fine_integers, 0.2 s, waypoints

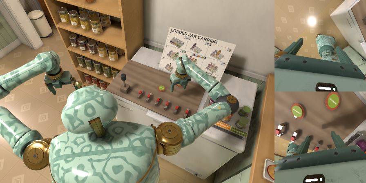R 466 -401 101, -1 0 -100, 17 -98 0, 70. L 420 218 249, 0 0 -100, 0 -100 0, 110. Base. Camera -171 -121 968, 60 -3 -80, -10 -99 -4
46592,-40095,10146,-31293,-2758,178,7043,41951,21805,24860,-31408,-14,2,11000,0,0,0

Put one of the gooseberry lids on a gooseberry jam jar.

52267,-33800,7038,-31285,-2716,39,7043,41963,21820,24822,-31418,-25,5,11000,-36,-8,-3
